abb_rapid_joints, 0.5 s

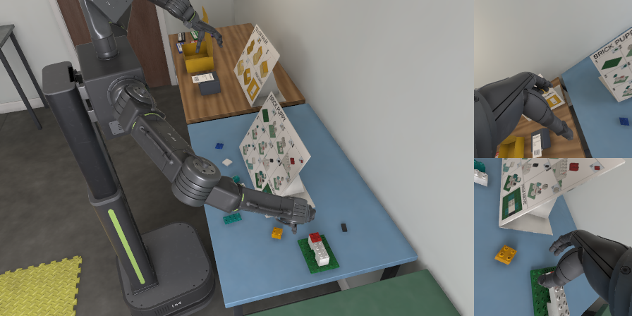R joints 50 78 -85 70 139 -38 -79, 450 -503 98, 0 -1 -100, 79 62 -1, 49, tips 13 7 105, 19 68 105, 5 68 105, -8 34 55, -18 33 49. L joints 145 57 -126 134 83 -68 75, 435 187 431, 0 0 -100, -100 0 0, 81, tips 13 10 103, 18 -89 104, 3 -90 105, -11 -90 102, -24 -88 86. Torso joints 816. Base. Camera 30 -1092 1020, 27 70 -66, 91 -40 -6
T_ROB_R: MoveAbsJ [50.4,77.5,-84.5,70.1,138.9,-37.9,-79.2], vmax, fine, tool0;
T_ROB_R: g_MoveTo 48.7;
T_ROB_R: Set_thumb [12.7,7.0,104.8];
T_ROB_R: Set_index [19.5,68.2,105.2];
T_ROB_R: Set_middle [5.1,68.5,105.0];
T_ROB_R: Set_ring [-8.4,33.9,54.8];
T_ROB_R: Set_little [-18.1,33.0,49.3];
T_ROB_L: MoveAbsJ [144.6,56.8,-125.6,133.7,82.5,-68.5,75.3], vmax, fine, tool0;
T_ROB_L: g_MoveTo 80.6;
T_ROB_L: Set_thumb [12.6,10.4,103.3];
T_ROB_L: Set_index [17.7,-89.1,104.2];
T_ROB_L: Set_middle [3.3,-89.6,105.2];
T_ROB_L: Set_ring [-10.5,-90.1,102.1];
T_ROB_L: Set_little [-23.6,-87.9,85.7];
Set_torso [815.6];
Set_base [0.0,0.0,0.0];

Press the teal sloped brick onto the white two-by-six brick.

T_ROB_R: MoveAbsJ [50.1,77.5,-81.0,81.4,128.6,-62.6,-105.8], vmax, fine, tool0;
T_ROB_R: g_MoveTo 49.6;
T_ROB_R: Set_thumb [12.7,8.0,104.8];
T_ROB_R: Set_index [19.5,70.2,105.2];
T_ROB_R: Set_middle [5.1,70.5,105.0];
T_ROB_R: Set_ring [-8.4,33.9,55.8];
T_ROB_R: Set_little [-18.1,33.0,50.3];
Set_base [-0.2,0.1,0.0];
